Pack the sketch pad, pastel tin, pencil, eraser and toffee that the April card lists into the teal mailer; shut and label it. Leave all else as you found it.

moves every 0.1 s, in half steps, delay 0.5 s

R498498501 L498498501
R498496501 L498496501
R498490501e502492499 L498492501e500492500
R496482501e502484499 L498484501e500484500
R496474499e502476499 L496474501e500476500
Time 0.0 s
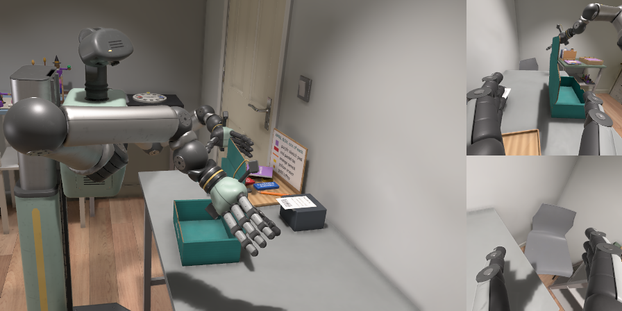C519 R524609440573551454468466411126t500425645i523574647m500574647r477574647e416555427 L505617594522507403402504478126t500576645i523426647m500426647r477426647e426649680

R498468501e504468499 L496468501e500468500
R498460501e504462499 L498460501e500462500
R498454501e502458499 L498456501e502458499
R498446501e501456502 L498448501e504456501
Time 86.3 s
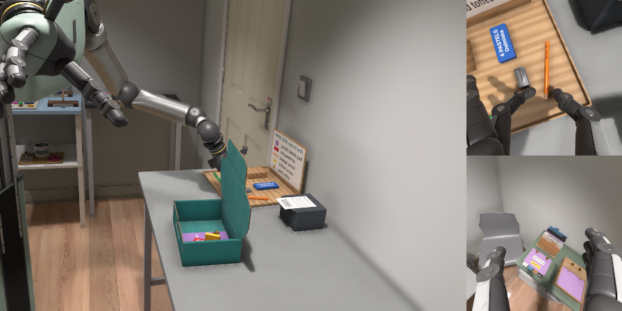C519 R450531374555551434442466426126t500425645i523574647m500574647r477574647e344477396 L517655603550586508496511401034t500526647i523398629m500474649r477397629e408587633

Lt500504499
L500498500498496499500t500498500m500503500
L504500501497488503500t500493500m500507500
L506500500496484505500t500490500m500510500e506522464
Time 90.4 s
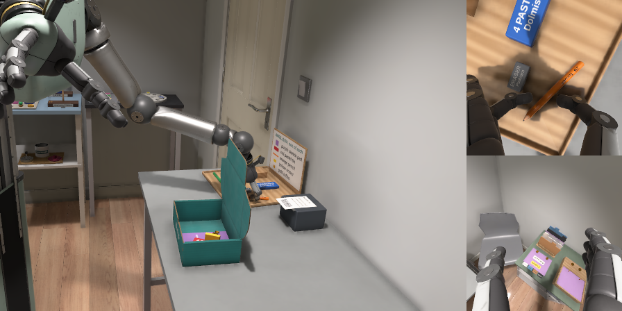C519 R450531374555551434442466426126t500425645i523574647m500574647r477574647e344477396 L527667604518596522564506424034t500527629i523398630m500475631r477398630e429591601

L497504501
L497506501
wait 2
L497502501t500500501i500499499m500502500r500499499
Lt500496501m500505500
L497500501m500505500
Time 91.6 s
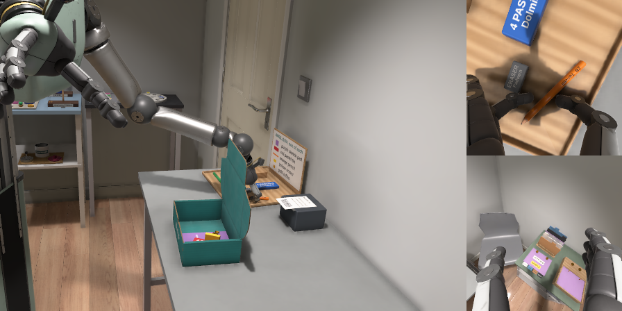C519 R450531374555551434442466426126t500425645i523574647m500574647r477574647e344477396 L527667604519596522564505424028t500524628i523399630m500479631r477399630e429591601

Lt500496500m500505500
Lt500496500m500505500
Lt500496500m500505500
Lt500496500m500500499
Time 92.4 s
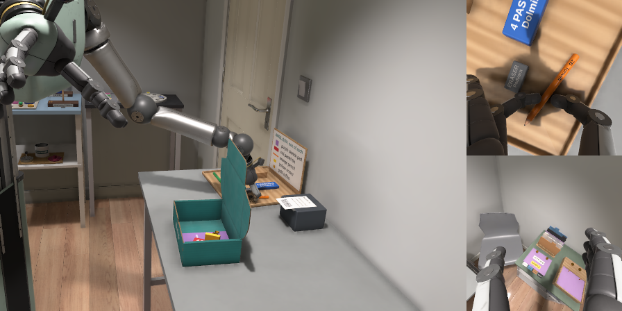C519 R450531374555551434442466426126t500425645i523574647m500574647r477574647e344477396 L527667604519596523564506424012t500519629i523399630m500488631r477399631e429591601

L497490501t500493497i500505504m500510496r500508506
L497478501t500492496i500504503m500511494
L499466502m500510494r500507505
L499458502t500496498i500503502m500506497r500507504
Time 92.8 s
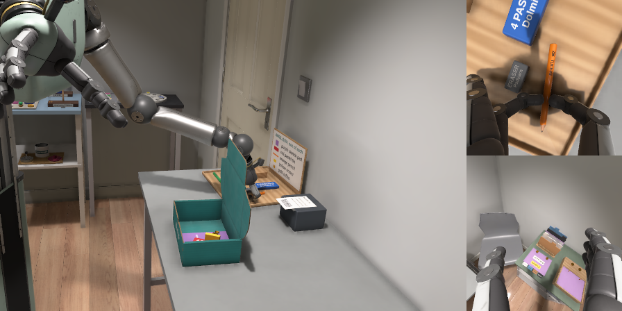C519 R450531374555551434442466426126t500425645i523574647m500574647r477574647e344477396 L527668604518596523564506424005t500516628i523404635m500493628r477401632e429591601

L500458500r500506504
L498466499r500505503
L498480499t500494497m500508496r500505503
Lr500503501
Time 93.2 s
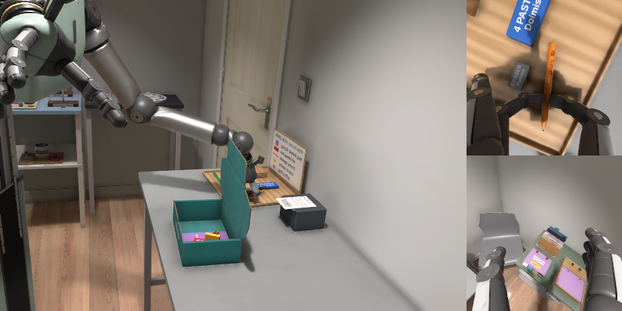C519 R450531374555551434442466426126t500425645i523574647m500574647r477574647e344477396 L527663604518596523564506424005t500516629i523409639m500493630r477408638e428592602

L499498502
Li500501500r500502501
L495498503r500504502
L480494502501506498500i500502501m500509495
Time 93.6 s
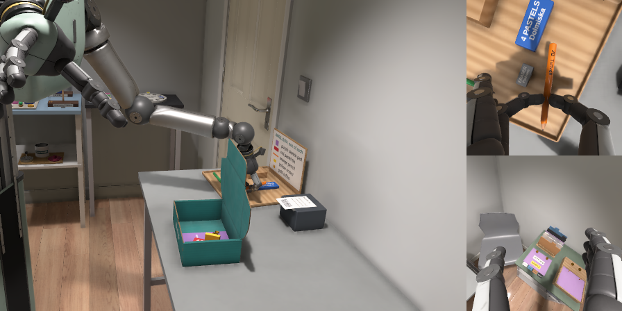C519 R450531374555551434442466426126t500425645i523574647m500574647r477574647e344477396 L527657604518596523564506424005t500516629i523411640m500493630r477415642e427592602

L461492504501514496500i500504502
L433486505502520492500i500505503
L412482505506526489500
L399480499506532489500t500494497i500504502m500510494r500501500
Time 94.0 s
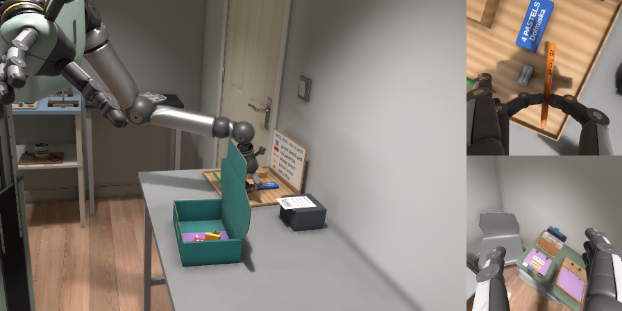C519 R450531374555551434442466426126t500425645i523574647m500574647r477574647e344477396 L527656604518596523564506424005t500515629i523413641m500493631r477418644e427592602

L396480489506532489500t500493497i500502501m500512493
L399480473504530489500t500492496m500513491
L406480461503528490500t500491495i500501500m500515490
L412482448502526492500t500489494m500516488
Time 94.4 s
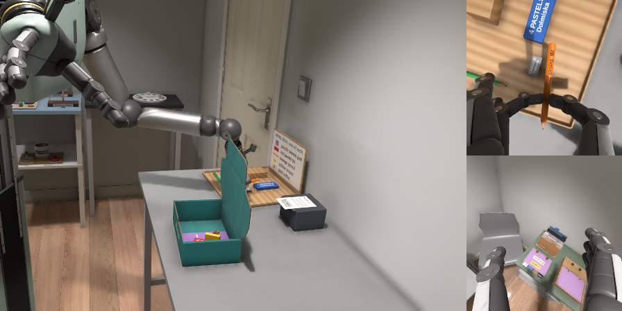C519 R450531374555551434442466426126t500425645i523574647m500574647r477574647e344477396 L514654605527594523553505415005t500515629i523417643m500493631r477421645e409599607

L420484436502524494500t500488493i500501500m500518487
L429486426502522494500i500503501e486458580
L438486421501522496500e521454583
L448488414501522498500e545464557
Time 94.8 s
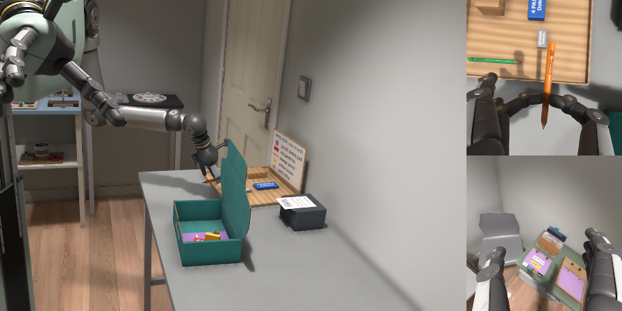C519 R450531374555551434442466426126t500425645i523574647m500574647r477574647e344477396 L492649599540590519532505406004t500515629i523419644m500493631r477422645e384600615

L464490410500520500500e556486523
L477490404499518504500t500490494m500516488r500501500e556508489
L491490400499518504500t500491495m500514490
L503492396500520506500m500516489
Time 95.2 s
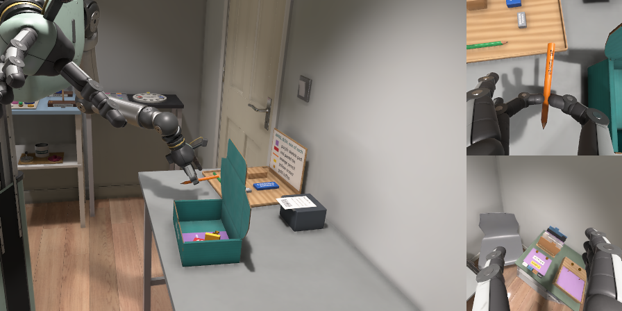C519 R450531373555551434442466426126t500425645i523574647m500574647r477574647e344477396 L479645585546588514517506402004t500515629i523421645m500493631r477422645e378593627

L514492399499518508500m500515490
L525494399499518510500t500495497i500501501m500510494
L538494405500516513500i500501500m500509494
L548494411502514513500
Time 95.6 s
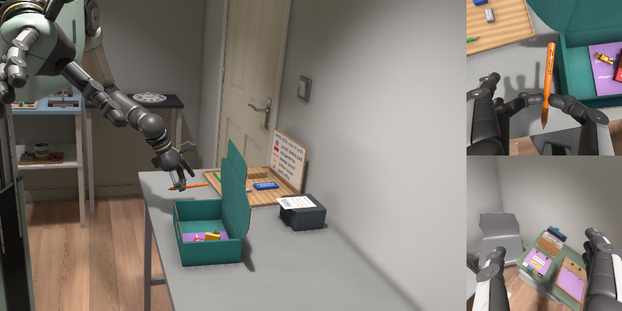C519 R450531374555551434442466426126t500425645i523574647m500574647r477574647e344477396 L472643561547588506501506400004t500515629i523422645m500493631r477423645e394590633

L553498414502514513500
L555508421502512513500
L547522433501510511500t500494497i500499500m500510493r500499500
L528548461501506504500t500493496m500512491
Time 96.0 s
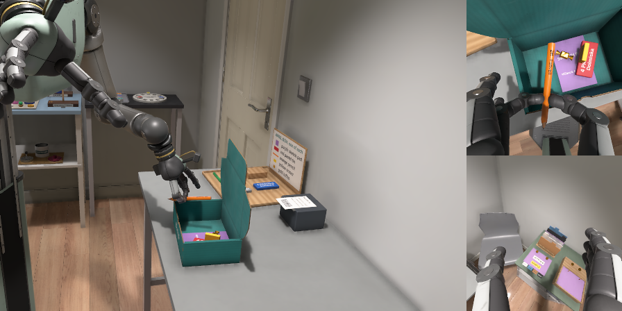C519 R450531374555551434442466426126t500425645i523574647m500574647r477574647e344477396 L478642539540592501487506401004t500515629i523423646m500493631r477423645e398600609

L508570488t500492495i500499500m500514490
L499566504t500491495m500515489
L498552506t500490494m500517488
L499538504t500491495m500515489r500501500
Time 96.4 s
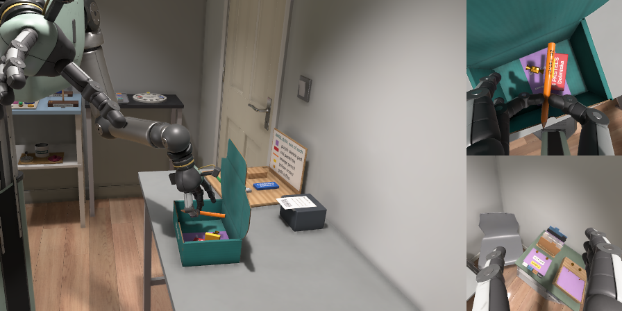C519 R450531373555551434442466426126t500425645i523574647m500574647r477574647e344476396 L489645521530595499477506403004t500515629i523423645m500493631r477423645e408602585

L499526502t500494497m500510494
L499512502500502500500t500498499m500504498
Lt500501500m500499500r500499500
hold
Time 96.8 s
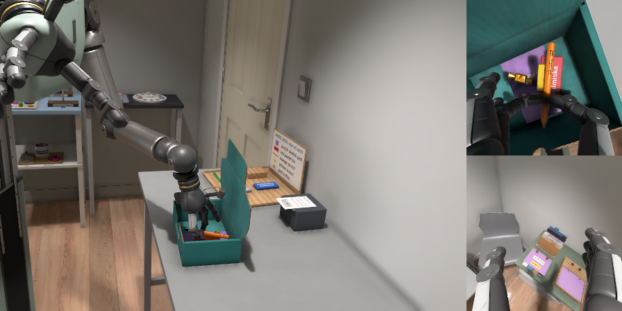C519 R450531374555551434442466426126t500425645i523574647m500574647r477574647e344476396 L490658519530595499476506403004t500515629i523422645m500493631r477422645e411601586

Lt500502500m500499500
Lm500498500
Lt500504500m500496500
Lt500506500i500492496m500491500r500492496
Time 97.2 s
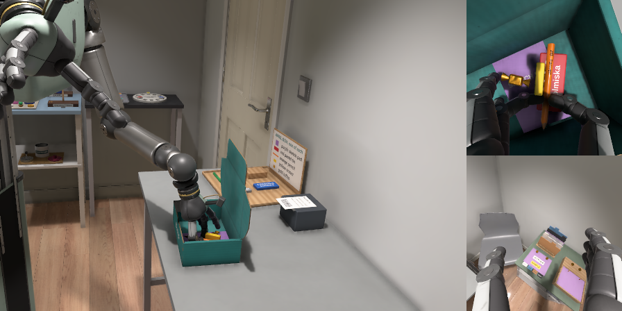C519 R450531373555551434442466426126t500425645i523574647m500574647r477574647e344476396 L491662519530595499476506403005t500515629i523422645m500493631r477423645e411601586

Lt500506500i500486492m500490500r500486492
Lt500504500i500486492r500486492
Lt500501500i500487491r500487491
Lt500499500i500489493r500489492
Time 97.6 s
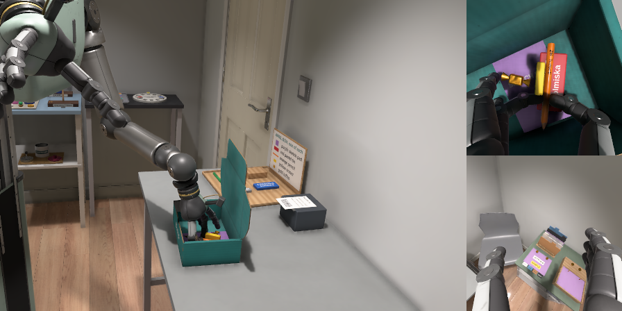C519 R450531374555551434442466426126t500425645i523574647m500574647r477574647e344476396 L491662519530595499476506403009t500517629i523422645m500491631r477422645e411601586

Li500491494r500490493
Li500493495
Lr500496497
Li500498498
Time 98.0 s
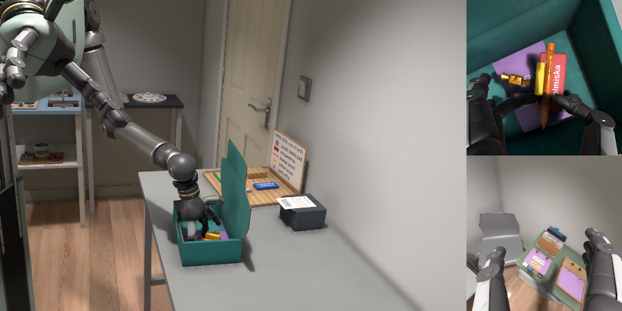C519 R450531373555551434442466426126t500425645i523574647m500574647r477574647e344476396 L491662519530595499476506403022t500522629i523410638m500482631r477409638e411601586

hold
L497496501
L497480501i500498498
L497458503i500497497
L496430507499500497500
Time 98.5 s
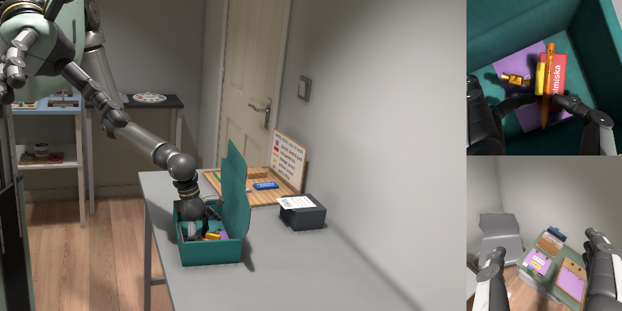C519 R450531373555551434442466426126t500425645i523574647m500574647r477574647e344476396 L491662519530595499476506403022t500521629i523398630m500481631r477397629e411601586

L489416513497500495500
L473432537493502483500
L459458560490506472500
L454476571490508467500
L456486576488508467500
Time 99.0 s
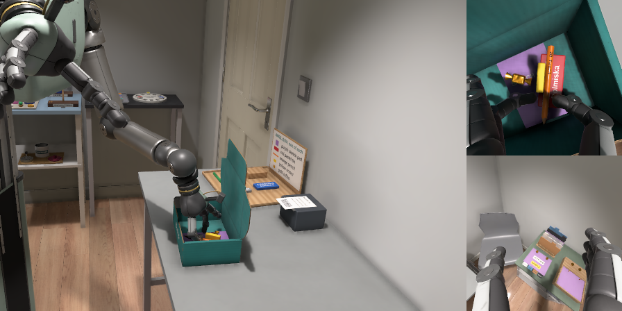C519 R450531373555551434442466426126t500425645i523574647m500574647r477574647e344476396 L490656519530595498476506403022t500521629i523400631m500481631r477397629e410601586

L464492583487510468500e510422661
L472494592487510470500e492418634
L479494603487510470500e475414622
L494492609487512470500e466408609
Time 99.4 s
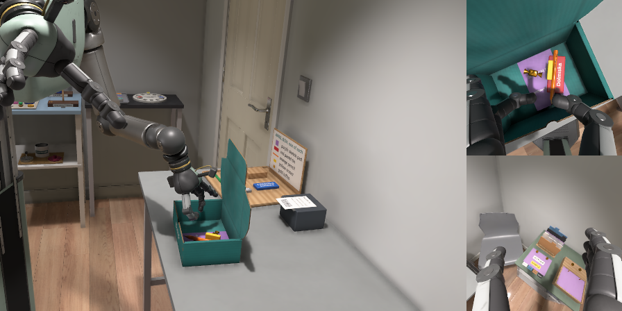C519 R450531373555551434442467426126t500425645i523574647m500574647r477574647e344476396 L485642528545589493474505404022t500521629i523400631m500481631r477397629e404599610

L510494611487518475500e473398596
L524494607488522479500e488394580
L536496602490526486500
L540496589494526494500
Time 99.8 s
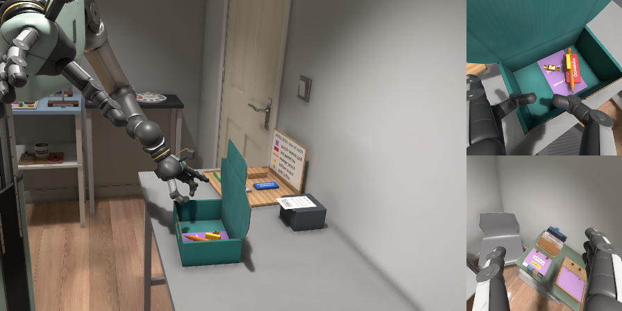C519 R450531374555551434442466426126t500425645i523574647m500574647r477574647e344477396 L478640546564574481468503405022t500521629i523400631m500481631r477397629e404581642

L536496571496522499500
L524496544496514499500
L510496522498508499500
L502498507
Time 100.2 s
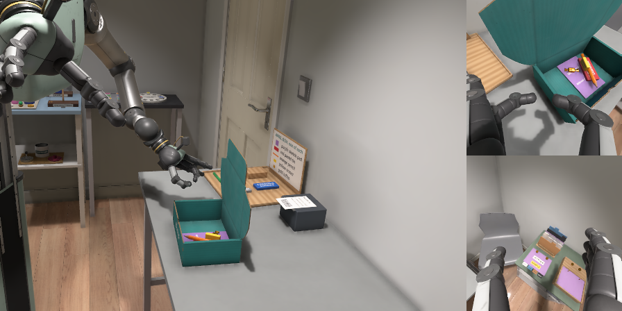C519 R450530374555551434442466426126t500425645i523574647m500574647r477574647e344477396 L480638567572561467457502410022t500521629i523400631m500481631r477397629e400563657

hold
hold
hold
L498498499
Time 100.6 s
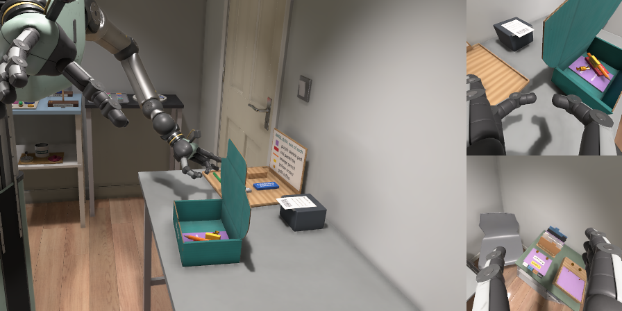C519 R450531374555551434442466426126t500425645i523574647m500574647r477574647e344477396 L488638583567558453442500418022t500521629i523400631m500481631r477397629e401549664

L497498497
hold
hold
hold
R497494501 L498496499
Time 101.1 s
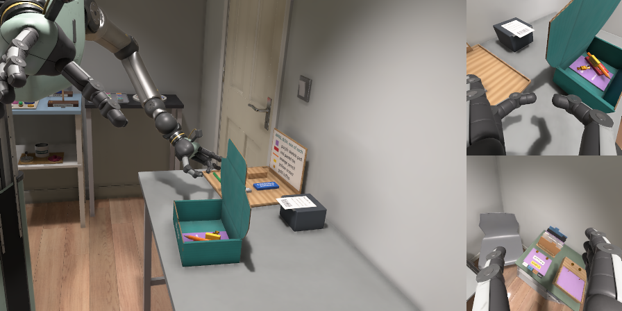C519 R450531374555551434442466426126t500425645i523574647m500574647r477574647e344477396 L489638583566558452442500419022t500521629i523400631m500481631r477397629e401549664

R497482501e500484500 L498482499e501486498
R496466499e500468500 L500466500e501468498
R496456499e500458500 L499456502e502458501
R496458501e502460501 L497458501e500460500
R497464501e503462497 L498464499e501464498
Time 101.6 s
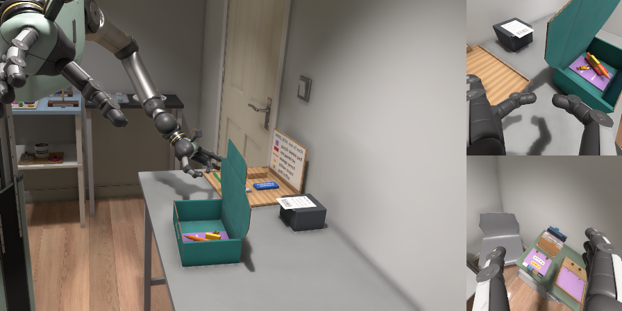C519 R450530374555551434442466426126t500425645i523574647m500574647r477574647e344476396 L488638583566558452442500419022t500521629i523400631m500481631r477397629e401549664

R497480501e503476497 L498478499
hold
hold
hold
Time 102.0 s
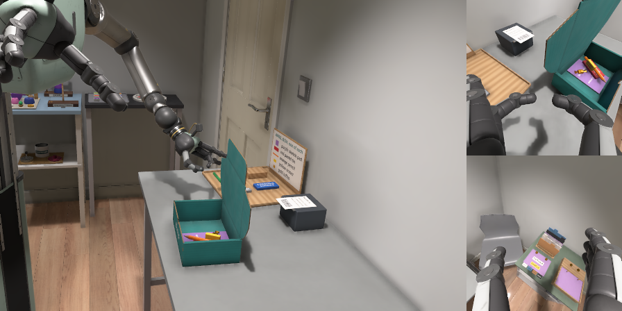C519 R450523374555551433442466426126t500425645i523574647m500574647r477574647e344468396 L488630582567558452442500419022t500521629i523400631m500481631r477397629e401541664

L497498501
hold
B501496504
B504486514
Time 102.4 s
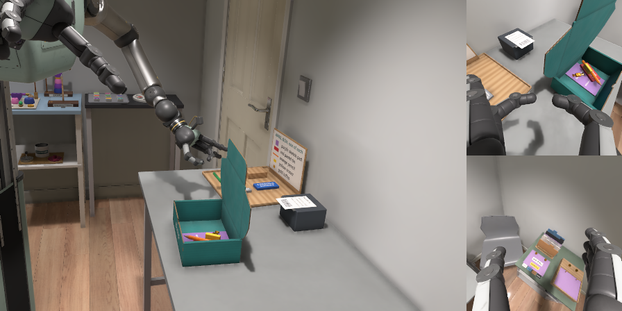C519 R450520374555551434442466426126t500425645i523574647m500574647r477574647e344465396 L489627582566558452442500419022t500521629i523400631m500481631r477397629e401538663

B508472527
B512459539
B515450548
R502506484 B517445553
B517445554
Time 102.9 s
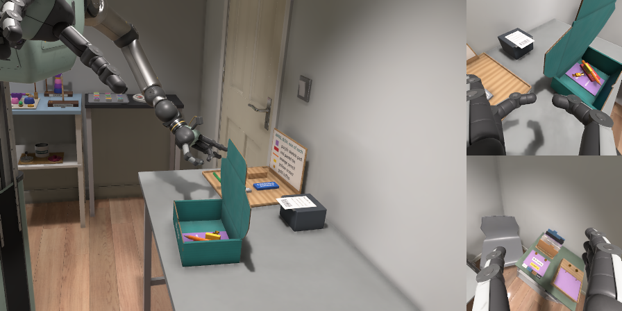C519 R451519374556550434442466426126t500425645i523574647m500574647r477574647e347465393 L488627583567557453443500418022t500521629i523400631m500481631r477397629e399538662

B516448552
B515453547
B512463537
B508474527
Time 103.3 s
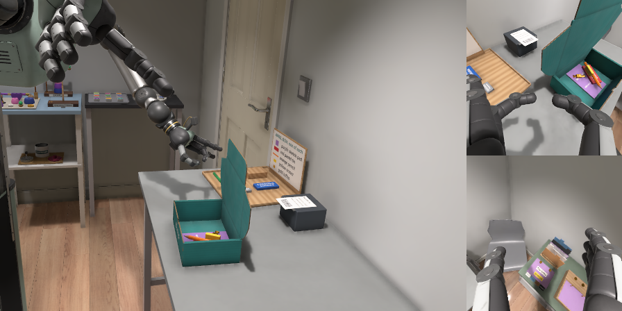C519 R474519367564550442452466419126t500425645i523574647m500574647r477574647e370466371 L484626579572557462454500411022t500521629i523400631m500481631r477397629e385539644

B503487513
hold
hold
hold
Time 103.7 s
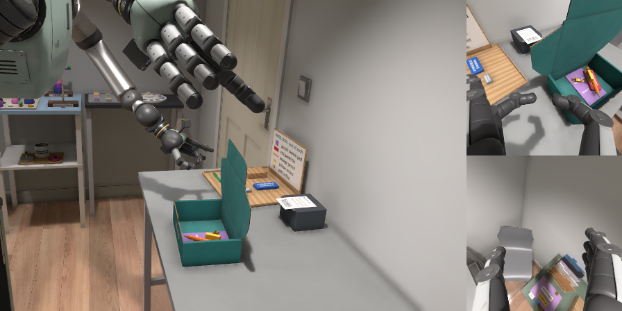C519 R503520362572551452465467412126t500425645i523574647m500574647r477574647e398465353 L481626574577558473467500405022t500521629i523400631m500481631r477397629e373538625

hold
hold
hold
hold
